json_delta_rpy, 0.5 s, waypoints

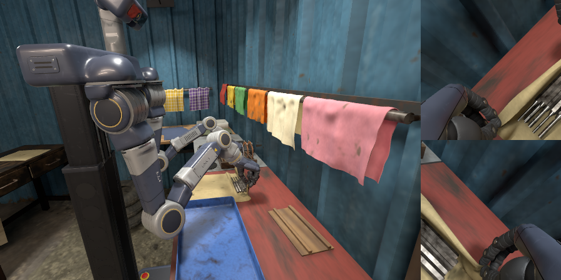R 453 -17 883, 4 0 -100, 98 20 4, 0, tips 19 47 122, 26 57 125, 8 54 124, -10 43 56, -22 42 51. L 450 195 882, 3 -1 -100, -98 21 -4, 0, tips 18 -54 119, 23 -58 125, 5 -46 120, -11 -43 56, -22 -42 51. Base. Camera 243 -713 1290, 9 95 -29, 99 -11 -5

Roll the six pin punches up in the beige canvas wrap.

{"right": {"position": {"x": -22.3, "y": -0.9, "z": -5.8}, "rotation": {"roll": 0.0, "pitch": 0.1, "yaw": 0.0}, "thumb": {"thumb_x": 0.3, "thumb_y": 26.0, "thumb_z": -14.4}, "index": {"index_x": -6.0, "index_y": -18.0, "index_z": -7.0}, "middle": {"middle_x": -2.8, "middle_y": -12.6, "middle_z": -7.0}, "ring": {"ring_x": -0.1, "ring_y": 0.2, "ring_z": -0.1}, "little": {"little_x": 0.4, "little_y": 0.0, "little_z": -0.1}}, "left": {"position": {"x": -21.3, "y": 0.7, "z": -5.9}, "rotation": {"roll": 0.0, "pitch": 0.1, "yaw": 0.0}, "thumb": {"thumb_x": 1.6, "thumb_y": -17.5, "thumb_z": -10.7}, "index": {"index_x": -3.2, "index_y": 17.9, "index_z": -7.4}, "middle": {"middle_x": -0.1, "middle_y": 3.8, "middle_z": -2.7}, "ring": {"ring_x": -0.2, "ring_y": -0.2, "ring_z": -0.4}, "little": {"little_x": 0.8, "little_y": 0.8, "little_z": -0.2}}, "base": {"forward": -0.2, "left": 0.0, "turn_left": 0.0}}
